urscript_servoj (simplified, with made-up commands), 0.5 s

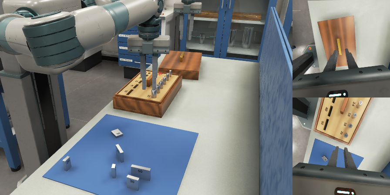R joints 100 36 -87 116 -80 94 -23, 525 -136 124, 1 0 -100, 97 23 1, 22. L joints 112 65 -97 109 -77 99 -39, 531 403 163, 0 0 -100, 99 11 0, 32. Torso joints 637. Base. Camera 788 -891 484, -30 84 -45, 94 34 0
right: servoj([1.7378, 0.6244, -1.5154, 2.0170, -1.3924, 1.6421, -0.4047])
right: rq_move(212)
left: servoj([1.9503, 1.1298, -1.6919, 1.9022, -1.3453, 1.7254, -0.6803])
left: rq_move(192)
set_torso([0.637])
set_base([0.000, 0.000, 0.0000])

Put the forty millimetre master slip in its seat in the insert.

right: servoj([1.6970, 0.9173, -1.4997, 2.0618, -1.4289, 1.6827, -0.9590])
left: servoj([1.9523, 1.1287, -1.6912, 1.9007, -1.3441, 1.7281, -0.6805])
set_torso([0.636])
set_base([0.000, 0.000, 0.0002])
